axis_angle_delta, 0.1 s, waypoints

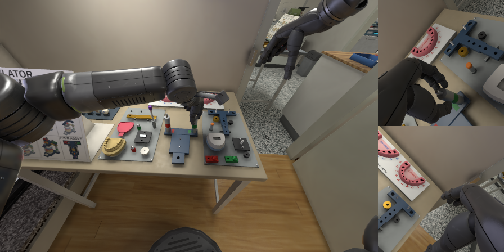R 507 -358 1107, 0 0 -100, 100 0 0, 96, tips 15 -12 123, 21 106 124, 4 106 125, -13 107 122, -28 104 102. L 516 -124 917, -1 0 -100, -84 54 1, 23, tips 16 -28 124, 25 -66 125, 6 -65 126, -10 -40 60, -22 -41 55. Base. Camera 170 -20 1250, 67 -16 -72, -20 -98 4

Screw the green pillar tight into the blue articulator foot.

right position: 0.0 0.0 0.0; rotation: -0.29 -0.96 -0.06 0.1
left position: 0.0 -0.2 0.0; rotation: 0.00 -0.01 1.00 41.7; gripper: 2.3; thumb: 0.0 -0.1 0.0; index: -0.1 0.0 0.0; middle: 0.0 0.0 0.0; ring: 0.0 0.0 0.2; little: 0.0 0.0 0.3
